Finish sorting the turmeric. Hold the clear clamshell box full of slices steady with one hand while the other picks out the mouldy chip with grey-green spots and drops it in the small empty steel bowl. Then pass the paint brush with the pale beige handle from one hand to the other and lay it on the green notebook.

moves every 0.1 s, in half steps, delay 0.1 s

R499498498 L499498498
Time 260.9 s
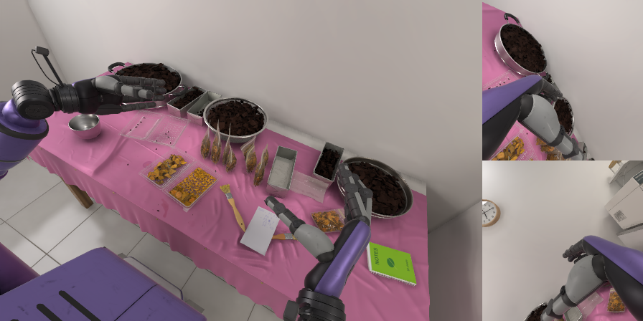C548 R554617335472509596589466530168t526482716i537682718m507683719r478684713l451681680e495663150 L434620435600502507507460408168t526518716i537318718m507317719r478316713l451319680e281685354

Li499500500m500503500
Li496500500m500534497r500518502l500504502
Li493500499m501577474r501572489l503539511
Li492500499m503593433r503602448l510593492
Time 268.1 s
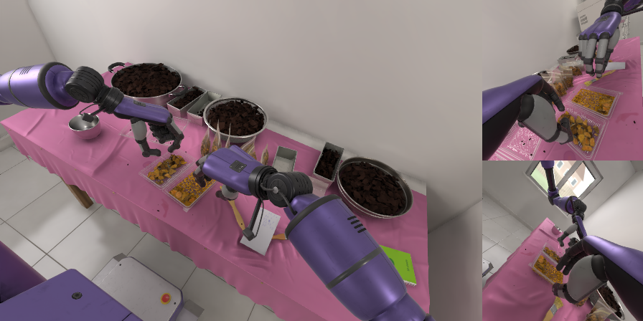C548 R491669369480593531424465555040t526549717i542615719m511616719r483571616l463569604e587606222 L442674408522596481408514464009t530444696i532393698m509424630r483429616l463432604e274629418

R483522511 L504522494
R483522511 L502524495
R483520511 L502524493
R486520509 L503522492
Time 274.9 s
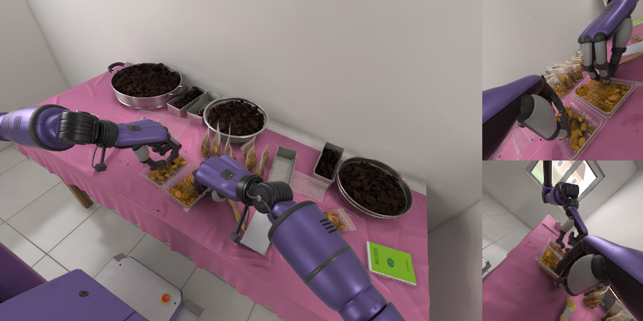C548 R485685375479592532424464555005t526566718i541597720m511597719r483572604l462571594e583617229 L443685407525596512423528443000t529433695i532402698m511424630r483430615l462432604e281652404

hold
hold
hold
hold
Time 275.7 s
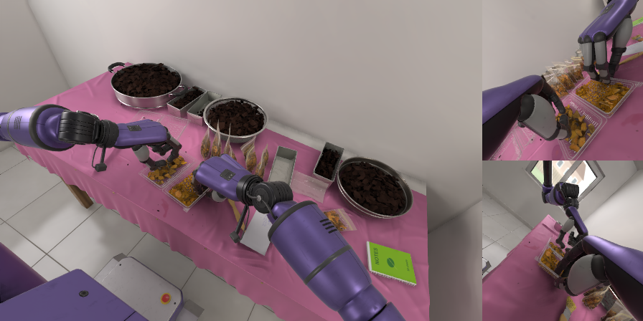C548 R485685375479592532424464555005t526566718i541597720m511597719r483572604l462571594e583617229 L443685407525596512423528443000t529434695i533402698m511424630r483430615l462432604e281652404

hold
Li499500500
hold
hold
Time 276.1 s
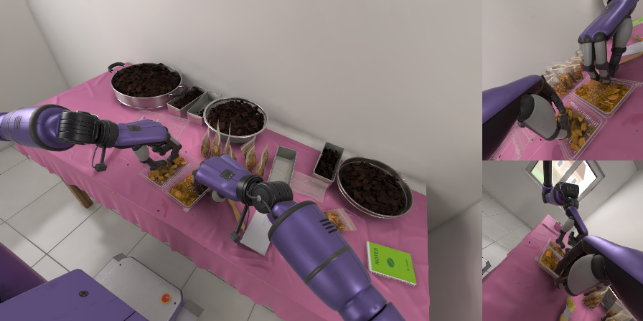C548 R485685375479592532424464555005t526566718i541597720m511597719r483572604l462571594e583617229 L443685407525596512423528443000t529434695i533402698m511424630r483430615l462432604e281652404

Li499500500
hold
hold
hold
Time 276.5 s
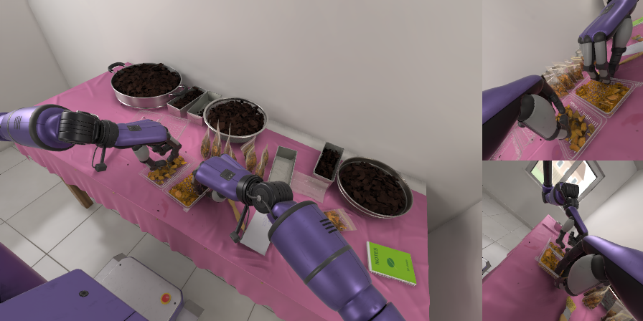C548 R485685375479592532424464555005t526566718i541597720m511597719r483572604l462571594e583617229 L443685407525596512423528443000t529434695i532402698m511424630r483430615l462432604e281652404

hold
Li500501500
Rt501505499m499499500r499501499
Li501501500
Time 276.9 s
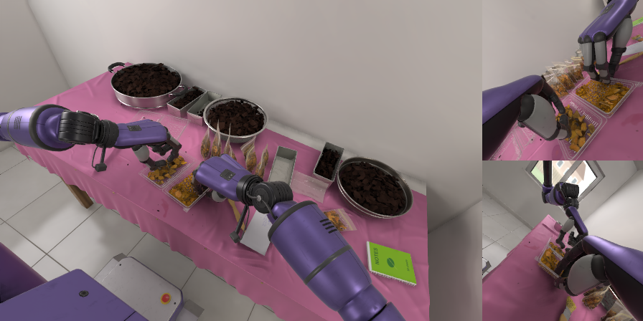C548 R485685375479592532424464555005t526566718i541597720m511597719r483572604l462571594e583617229 L443685407525596512423528443000t529434695i532402698m511424630r483430615l462432604e281652404

hold
hold
hold
hold
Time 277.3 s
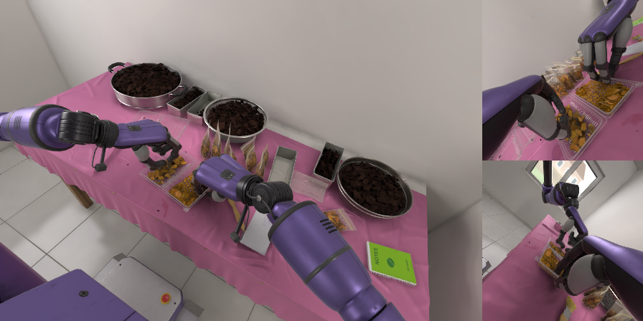C548 R485685375479592532424464555005t527566718i541597720m510598719r482573603l462571594e583617229 L443685407525596512423528443000t529434695i533402698m511424630r483430615l462432604e281652404

hold
hold
Li499500500
hold
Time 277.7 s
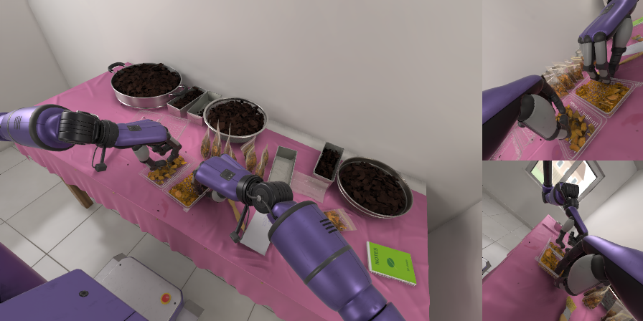C548 R485685375479592532424464555005t527566718i541597720m510598719r482573603l462571594e583617229 L443685407525596512423528443000t529434695i533402698m511424630r483430615l462432604e281652404

hold
Li499500500
hold
hold
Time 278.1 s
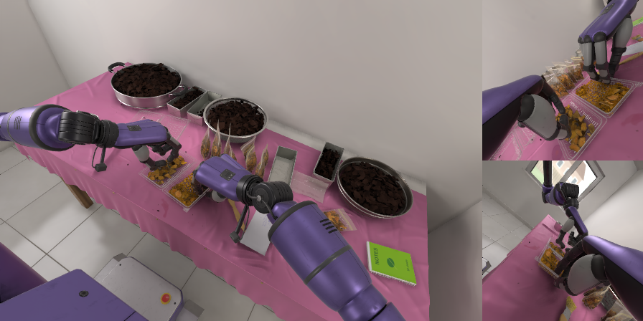C548 R485685375479592532424464555005t527566718i541597720m510598719r482573603l462571594e583617229 L443685407525596512423528443000t529434695i532402698m511424630r483430615l462432604e281652404

hold
Li501500500
Lm499500500
hold
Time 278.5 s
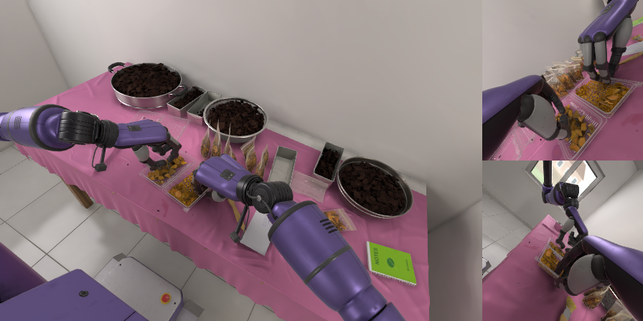C548 R485685375479592532424464555005t527566718i541597720m510598719r482573603l462571594e583617229 L443685407525596512423528443000t529434695i532402698m511424630r483430615l462432604e281652404

hold
hold
L499502498
L499504496
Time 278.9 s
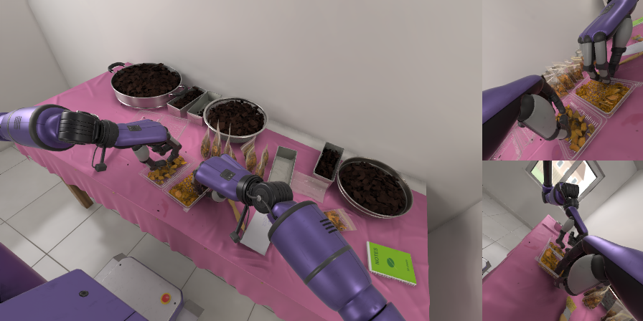C548 R485685375479592532424464555005t527566718i541597720m510598719r482573603l462571594e583617229 L443685407525596512423528443000t529434695i533402698m510424630r483430615l462432604e281652404

L499508496e502496506
L499510496
L499512498
L499510496
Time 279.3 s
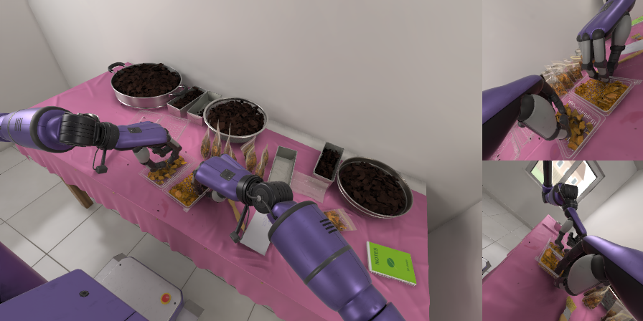C548 R485685375479592532424464555005t527566718i541597720m510598719r482573603l462571594e583617229 L443687407525596512423527443000t529434695i533402698m510424630r483430615l462432604e280652403

L499506496
L499504498
L499504498
L499504498
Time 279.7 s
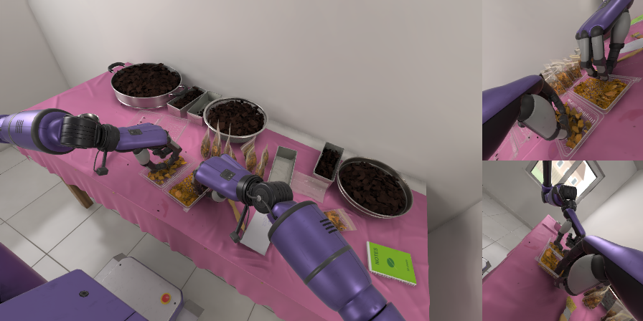C548 R485685375479592532424464555005t527566718i541597720m510598719r482573603l462571594e583617229 L443689407525596512423527443000t529434695i533402698m510424630r483430615l462432604e280653403

hold
hold
hold
Lt500500501
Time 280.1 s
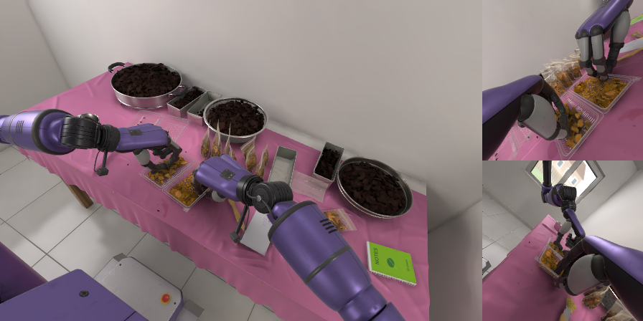C548 R485685375479592532424464555005t527566718i541597720m510598719r482573603l462571594e583617229 L443690407525596512423527443000t530433695i533402698m510424630r483430615l462432604e279653402

hold
hold
hold
hold
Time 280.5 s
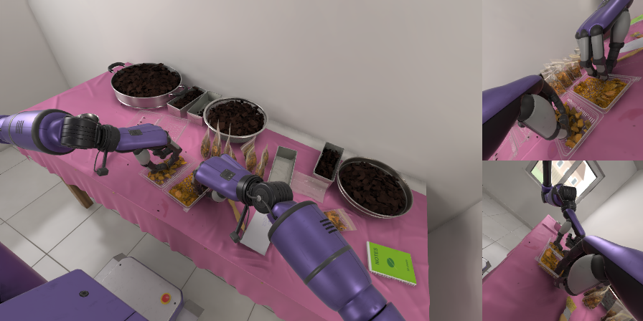C548 R485685375479592532424464555005t527566718i541597720m510598719r482573603l462571594e583617229 L443690407525596512423527443000t530433696i533402698m510424630r483430615l462432604e279653402

hold
L500500500498500501500
L501500502499500503500t499501500
L503500503499500503500
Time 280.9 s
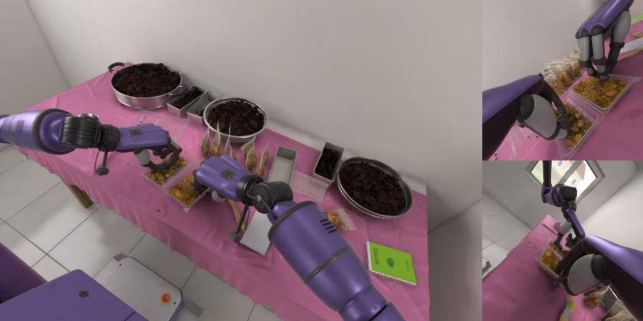C548 R485685375479592532424464555005t527566718i541597720m510598719r482573603l462571594e583617229 L443690407525596511423527443000t530433696i533402698m510424630r483430615l462432604e280653403

L505498502
L503496501i501500500
L503496501
L503496501t501500500
